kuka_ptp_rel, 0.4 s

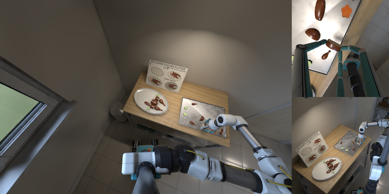R joints 59 118 -80 113 -84 67 21, 233 -559 72, 0 0 -100, -90 44 0, 37, tips 0 -59 201, 7 4 200, -8 4 200. Torso joints 380. Base. Camera 58 -15 1038, 49 -1 -87, -4 -100 -1

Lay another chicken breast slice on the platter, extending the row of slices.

PTP_REL {A1 -1.88, A2 -8.33, A3 9.14, A4 5.42, A5 -3.38, A6 6.14, A7 16.83}
GRIP(22.5)
